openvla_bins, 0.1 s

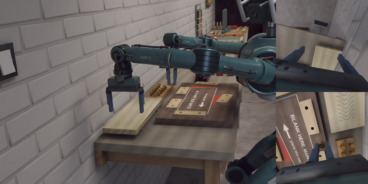R 165 -45 1664, 4 99 17, -95 -2 32, 19. L -44 63 1274, 7 96 27, -95 -2 31, 110. Base. Camera 523, -6 -96 -27

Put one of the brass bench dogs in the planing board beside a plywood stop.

129 134 107 128 128 128 21 128 128 128 128 128 128 255 128 128 128
